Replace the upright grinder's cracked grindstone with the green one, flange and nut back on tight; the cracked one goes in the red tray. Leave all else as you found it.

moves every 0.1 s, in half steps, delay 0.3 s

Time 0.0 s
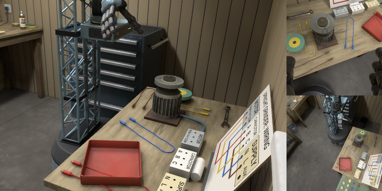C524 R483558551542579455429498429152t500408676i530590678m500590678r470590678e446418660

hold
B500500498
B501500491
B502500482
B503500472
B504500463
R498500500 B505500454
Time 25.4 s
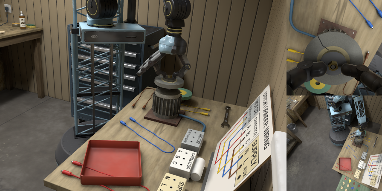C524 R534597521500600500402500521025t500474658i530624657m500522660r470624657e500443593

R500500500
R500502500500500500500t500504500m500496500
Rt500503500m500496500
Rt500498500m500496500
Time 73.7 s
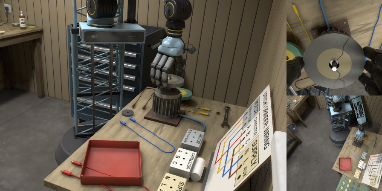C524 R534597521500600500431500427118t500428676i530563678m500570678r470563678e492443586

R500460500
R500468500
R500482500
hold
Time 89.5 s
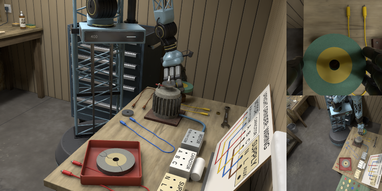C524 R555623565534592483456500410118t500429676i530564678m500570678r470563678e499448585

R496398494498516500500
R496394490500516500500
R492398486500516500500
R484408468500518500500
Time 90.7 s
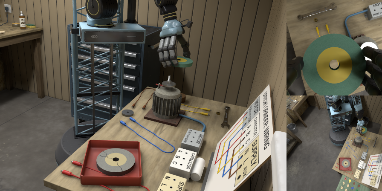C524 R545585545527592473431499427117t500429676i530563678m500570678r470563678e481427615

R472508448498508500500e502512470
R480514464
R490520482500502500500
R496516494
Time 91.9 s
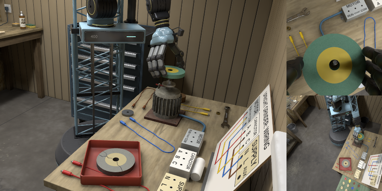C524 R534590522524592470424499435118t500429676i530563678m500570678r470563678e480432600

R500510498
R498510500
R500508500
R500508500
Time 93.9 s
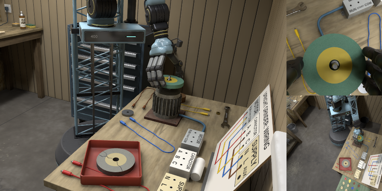C524 R534600521525592469424499435117t500429676i530564678m500570678r470563678e483437590

hold
hold
hold
R498500500t500520500i500489501m500483501r500490501
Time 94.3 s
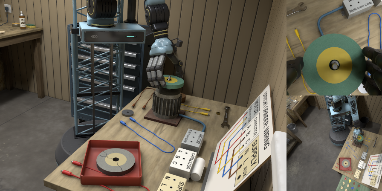C524 R534600521525592470424499435117t500429676i530564678m500570678r470563678e482437590

Rt500511503i500500501m500490503r500504501
Rt500495503i500532496m500500503r500523499
Rt500482501i500553484m500514501r500554484
Rt500479499i500548483m500518499r500550483
Rt500488499i500532483m500516498r500536481
Rt500496499i500515489m500509498r500516488
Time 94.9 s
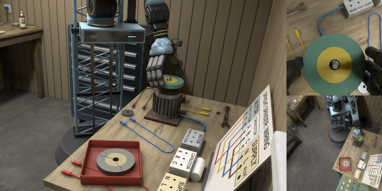C524 R534600522525592470424499435122t500426678i530580678m500572680r470576679e482437590

Rt500496498
Rt500496499i500502498
R500490500i500505496
R500464500i500505496
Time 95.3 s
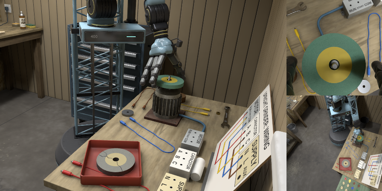C524 R534600521524592469424499435152t500411677i530623659m500590678r470623659e483437591

R490444500502500502500t500503500m500497500
R462444500508500508500t500507500m500493500
R432460497514500514500t500510499m500491500
R408478493520498516500t500510499m500490500
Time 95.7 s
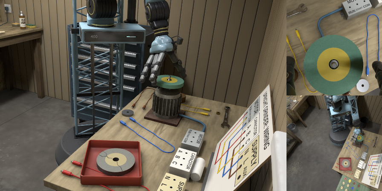C524 R534596521524592469424499435152t500407676i530625657m500590678r470625657e482436593

R394492491522498518500t500510499m500490500
R388500489524498520500t500508500m500489500
R394512491526496522500t500507500m500489500
R404530493526496524500t500506500m500489500
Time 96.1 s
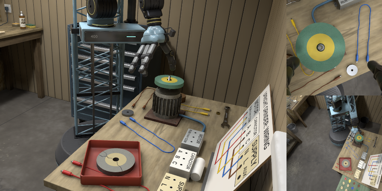C524 R520589521517596479425499434137t500418676i530623658m500579678r470625657e478431601

R418554491522496520500t500507500m500489500
R438582495514496512500t500507500m500489500
R458598498506496506500t500508500m500489500
R478606500t500508500m500488500
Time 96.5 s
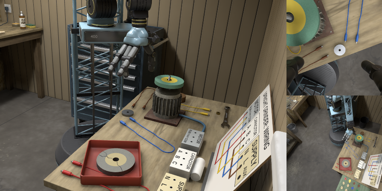C524 R499592520503600496427499432115t500427676i530623658m500565678r470625657e477433595

R494602500498498500500t500509499m500488498
R498594500498498500500t500509500m500488493
R498582500t500509500m500489488
R500570500500498500500t500509500m500495493
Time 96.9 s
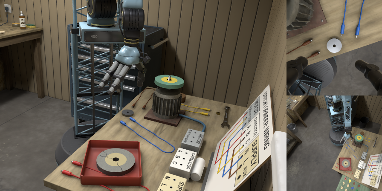C524 R492612520500600500428500430093t500435676i530623658m500552678r470625657e481442580

R500560500t500510500m500496493
R500546500498498500500t500509498m500497495
R500532500t500510493m500497495
R500516502t500511487
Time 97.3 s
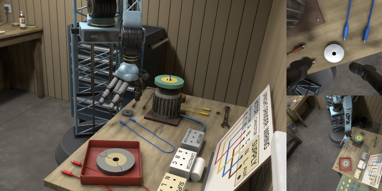C524 R492628520499600500429500429071t500445676i530623658m500539668r470625657e484452568

Rt500507491
Rt500505492
Rt500502495
Rt500502500i500501499m500496499r500499501
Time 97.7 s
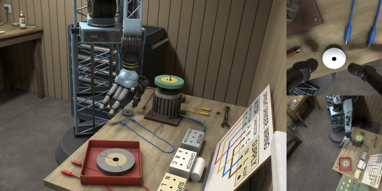C524 R492634520499600500430499429055t500458668i530623658m500536663r470625657e486457563

Rt500499501m500501500r500500499
Rt500500501m500498499r500499500
Rt500500498i500502498m500502500r500501499
hold
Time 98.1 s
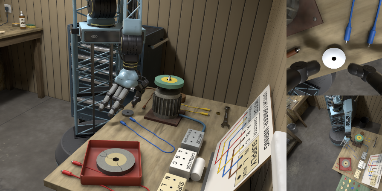C524 R491634520499600499430499429049t500462662i530623658m500535662r470624657e486457563

Rr500501500
Ri500503497
hold
R500506500
R502518500
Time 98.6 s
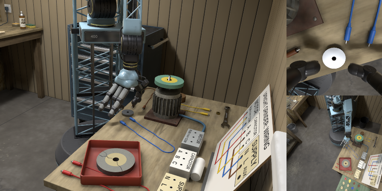C524 R491634520499600499430499429051t500462661i530622659m500536662r470626656e486457563

R502530500
R502530500
R500524500
R500518500
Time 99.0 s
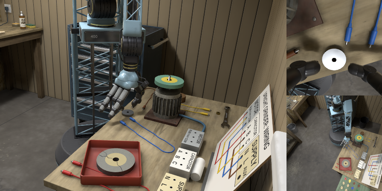C524 R492636520499600499430499429051t500462661i530622659m500536662r470625657e486458562

R500514500
R500508498
hold
hold
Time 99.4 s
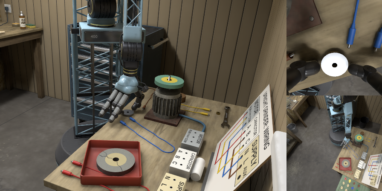C524 R492641520499600500430499429051t500462661i530622659m500536662r470625657e487462559

Rt500501498i500503498m500499498
Rt500505497m500495498
Rt500508497m500492498
R500502500t500510498m500490499
Rt500498501m500498499
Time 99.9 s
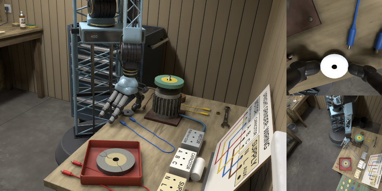C524 R492642520499600499430499429050t500462660i530623659m500536662r470625657e487463558

Rt500499501i500497503m500494498r500498502
Ri500494505m500494497r500496503
R500502502t500504498i500493506m500491498r500496504
Rm500492498
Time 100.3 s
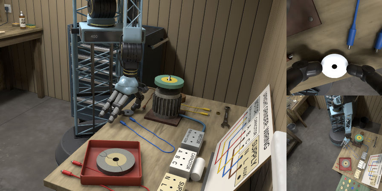C524 R492642520499600499430499429043t500466659i530624657m500533661r470625657e487463558

R500500502i500496503r500495504
Rr500497503
R500500500i500497502r500497502
R500498500t500505498i500497502m500491498r500497502
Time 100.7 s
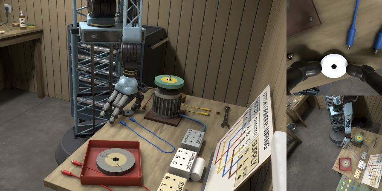C524 R492642520499600499430499429043t500465658i530618662m500532660r470621660e487463558

Rt500506498i500496503m500490497
R500498500i500496503r500495503
R500496500t500507497i500496503m500489496r500494504
R500494500i500496502m500488496r500494504
R500488500t500508497i500496502r500495503
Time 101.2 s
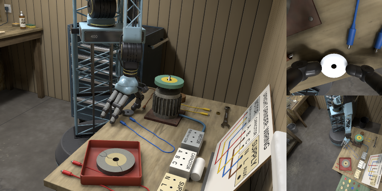C524 R492642520499600499430499429043t500465658i530614666m500531661r470616664e487463558

R500480500i500496502m500487495r500496503
R500474500t500509496i500497502m500486494r500496503
R500472502i500497502m500485494r500496502
R500480500t500510496i500496502m500484493r500496502
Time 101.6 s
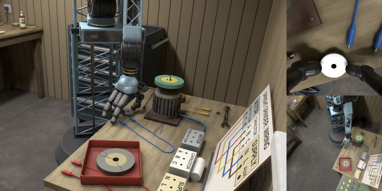C524 R492641520499600499430499429043t500465658i530608669m500531661r470609668e487462559

Ri500496502r500496502
Rt500511496i500496502m500483493r500497502
Ri500496502m500482492r500496502
Rt500512495i500496502m500481492r500496502
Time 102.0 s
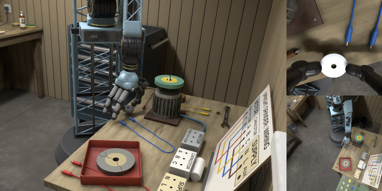C524 R492636520499600499430499429042t500465659i530605671m500531661r470604672e486459562

R500490502500498500500i500496502m500480491r500496502
R500470500500496500500t500513494i500496502r500496502
R500448500500488500500
R500430500500476500500
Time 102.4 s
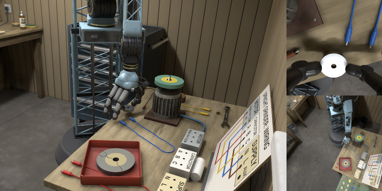C524 R492636520499600499430499429042t500465659i530600673m500531661r470600674e486459562

R500420502500466500500
R500416500500462500500i500498501r500498501
R500416500500462500500
R500418500500462500500
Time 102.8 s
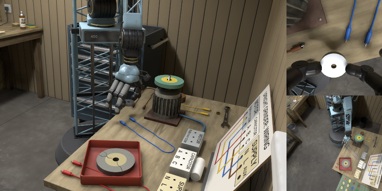C524 R492627520499600499436499423042t500465659i530596675m500531661r470596676e484452568

R502420500500462500500
R506424500502462502500
R512432500502462502500
R520440500500462500500
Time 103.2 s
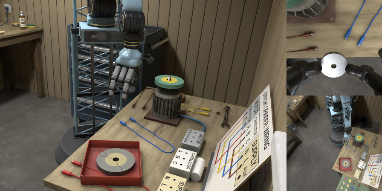C524 R492610520500600498459498409042t500465659i530595676m500531661r470595676e477441579

R526448500500462500500
R534456502500462500500
R542466502500462500500
R550474502500462500500
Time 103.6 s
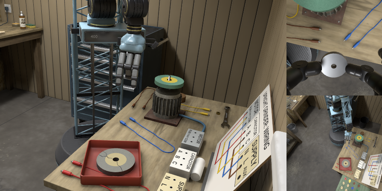C524 R494596520500600498485498401042t500465659i530595676m500531661r470595676e471435588

R554480500500462500500
R564490503500462500500
R570500503500462500500
R576506505500462500500e520516478
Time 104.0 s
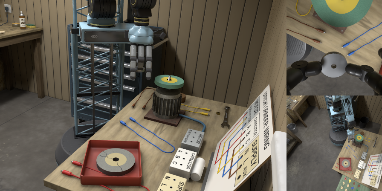C524 R502588520500600498512498401042t500465659i530595676m500531661r470595676e470433592

R578510503500464500500e522518476
R572512503500468500500e522518478
R564510503498470500500
R554510502498474498500
